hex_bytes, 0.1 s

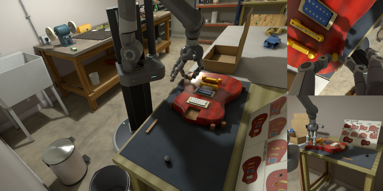R 209 446 783, 0 100 0, -100 0 9, 16, tips 0 -22 176, 30 100 175, 0 18 178, -30 96 176. Base. Camera 1386, -7 58 81, 99 11 0

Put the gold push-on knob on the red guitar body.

7FF7FF822800800800FDB800800800800800800800800800800800800800800800
